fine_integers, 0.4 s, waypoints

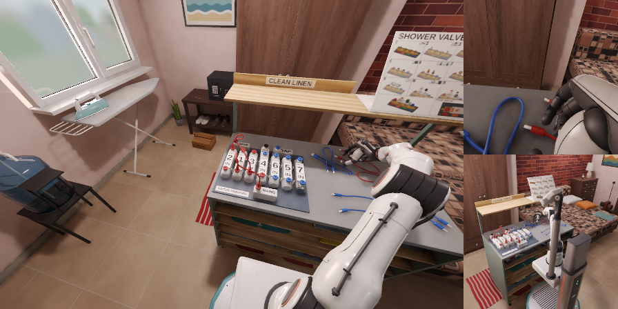R 818 -316 883, 18 41 -89, 95 -32 4, 26, tips 23 32 157, 24 97 157, 9 62 105, -14 57 94, -30 56 84. Base. Head 14 43. Camera 23 174 1541, 71 17 -69, 23 -97 0
81777,-31571,88322,-23092,-16661,-5744,2607,2322,3208,15662,2380,9733,15659,872,6156,10516,-1387,5690,9390,-2986,5581,8425,0,0,0,2359,7573

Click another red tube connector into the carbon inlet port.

82853,-31685,88345,-22966,-16697,-5650,1338,2404,4151,15470,2474,9037,15664,865,6144,10500,-1399,5752,9303,-2952,5586,8438,0,2,-1,2359,7573
